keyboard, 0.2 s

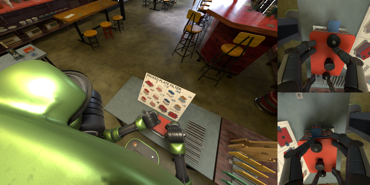R 231 759 142, 0 100 0, -53 0 -85, 44, tips 0 -33 146, 12 28 147, -12 28 146. L 101 758 223, 0 100 1, 53 0 85, 43, tips 0 32 146, 12 -28 147, -12 -28 147. Base. Camera 881, 0 84 55, 100 0 0

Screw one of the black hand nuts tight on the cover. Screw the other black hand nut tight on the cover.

R> d17 r1 w10 x8 thumb 0 2 0 L> d17 w10 x6 thumb 0 -1 0
